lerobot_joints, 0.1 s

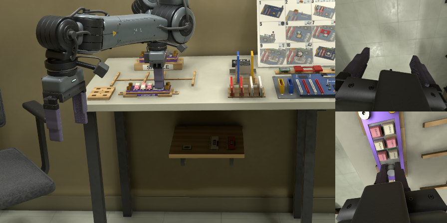R joints 50 24 -110 96 -54 -40 139, 256 -92 35, 0 0 -100, 27 -96 0, 19. L joints 0 2 70 101 5 -103 -75, 167 627 169, 0 0 -100, 0 -100 0, 94. Torso joints 585. Base. Camera -470 1595 616, 36 -87 -35, -93 -37 -5
{"right_j1.pos": 49.5, "right_j2.pos": 24.0, "right_j3.pos": -110.1, "right_j4.pos": 95.5, "right_j5.pos": -53.9, "right_j6.pos": -39.9, "right_j7.pos": 139.1, "right_grip.pos": 20, "left_j1.pos": -0.5, "left_j2.pos": 2.1, "left_j3.pos": 69.8, "left_j4.pos": 100.7, "left_j5.pos": 5.3, "left_j6.pos": -102.5, "left_j7.pos": -74.9, "left_grip.pos": 100, "t1.pos": 585.1, "forward.pos": 0.0, "left.pos": 0.0, "turn_left.pos": 0.0}

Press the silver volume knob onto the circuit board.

{"right_j1.pos": 48.7, "right_j2.pos": 24.1, "right_j3.pos": -110.7, "right_j4.pos": 94.5, "right_j5.pos": -52.6, "right_j6.pos": -39.9, "right_j7.pos": 138.0, "right_grip.pos": 13, "left_j1.pos": -0.6, "left_j2.pos": 2.0, "left_j3.pos": 69.9, "left_j4.pos": 100.8, "left_j5.pos": 5.2, "left_j6.pos": -102.6, "left_j7.pos": -75.0, "left_grip.pos": 100, "t1.pos": 584.4, "forward.pos": -0.1, "left.pos": 0.0, "turn_left.pos": 0.0}
